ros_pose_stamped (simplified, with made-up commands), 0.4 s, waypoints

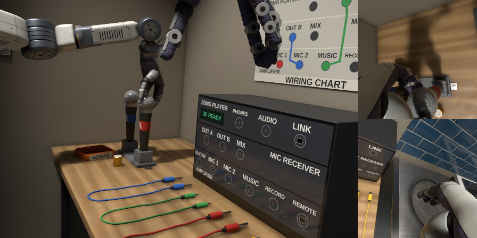R 643 -2 350, 0 0 -100, 100 0 0, 96, tips 15 -12 123, 21 106 124, 4 106 125, -13 107 122, -28 104 102. L 526 599 215, -30 -36 -88, -47 -75 46, 45, tips 16 -17 124, 24 -78 125, 6 -76 125, -10 -43 56, -22 -42 51. Camera 583 -385 334, 5 98 -17, 100 -4 6
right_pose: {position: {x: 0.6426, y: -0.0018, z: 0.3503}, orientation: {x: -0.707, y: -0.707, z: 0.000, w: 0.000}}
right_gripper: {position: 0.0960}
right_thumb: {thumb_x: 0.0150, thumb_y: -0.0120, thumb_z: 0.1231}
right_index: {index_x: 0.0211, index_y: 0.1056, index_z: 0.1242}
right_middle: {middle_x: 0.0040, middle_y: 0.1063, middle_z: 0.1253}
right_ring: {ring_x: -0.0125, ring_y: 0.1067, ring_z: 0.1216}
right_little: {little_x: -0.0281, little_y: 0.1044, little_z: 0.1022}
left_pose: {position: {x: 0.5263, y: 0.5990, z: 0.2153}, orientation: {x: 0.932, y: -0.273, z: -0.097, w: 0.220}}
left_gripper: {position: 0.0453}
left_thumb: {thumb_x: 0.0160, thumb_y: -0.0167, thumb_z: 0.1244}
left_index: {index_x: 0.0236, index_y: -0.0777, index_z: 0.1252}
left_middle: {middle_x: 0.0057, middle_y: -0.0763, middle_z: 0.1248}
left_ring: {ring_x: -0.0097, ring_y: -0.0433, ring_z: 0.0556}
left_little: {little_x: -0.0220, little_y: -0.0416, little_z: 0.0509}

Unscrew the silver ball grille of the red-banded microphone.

right_pose: {position: {x: 0.6431, y: -0.0014, z: 0.3499}, orientation: {x: -0.707, y: -0.707, z: 0.000, w: 0.000}}
left_pose: {position: {x: 0.5242, y: 0.6003, z: 0.2131}, orientation: {x: 0.953, y: 0.189, z: 0.011, w: 0.237}}
left_gripper: {position: 0.0301}
left_thumb: {thumb_x: 0.0196, thumb_y: -0.0488, thumb_z: 0.1153}
left_index: {index_x: 0.0220, index_y: -0.0623, index_z: 0.1222}
left_middle: {middle_x: 0.0056, middle_y: -0.0619, middle_z: 0.1208}
left_ring: {ring_x: -0.0098, ring_y: -0.0436, ring_z: 0.0555}
left_little: {little_x: -0.0215, little_y: -0.0410, little_z: 0.0509}
